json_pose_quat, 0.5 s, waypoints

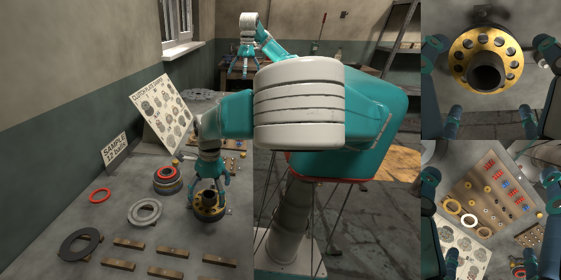R 280 -292 1152, 0 0 -100, 0 100 0, 126, tips 0 -72 123, 71 0 123, 0 71 123, -71 0 123. L 373 269 927, -1 0 -100, 62 -78 0, 113, tips 0 63 123, 63 0 123, 0 -63 123, -62 0 124. Camera 318 713 1366, 11 -85 -51, -99 -13 1
{"right": {"position": [0.280, -0.292, 1.152], "rotation": [0.002, 0.000, 1.000, -0.001], "gripper": 0.126, "thumb": [0.000, -0.072, 0.123], "index": [0.071, 0.000, 0.123], "middle": [0.000, 0.071, 0.123], "ring": [-0.071, 0.000, 0.123]}, "left": {"position": [0.373, 0.269, 0.927], "rotation": [0.001, -0.945, -0.328, 0.003], "gripper": 0.113, "thumb": [0.000, 0.063, 0.123], "index": [0.063, 0.000, 0.123], "middle": [0.000, -0.063, 0.123], "ring": [-0.062, 0.000, 0.124]}}

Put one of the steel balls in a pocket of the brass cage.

{"left": {"position": [0.371, 0.251, 0.942], "rotation": [0.002, -0.945, -0.328, 0.004], "middle": [0.000, -0.064, 0.123]}}
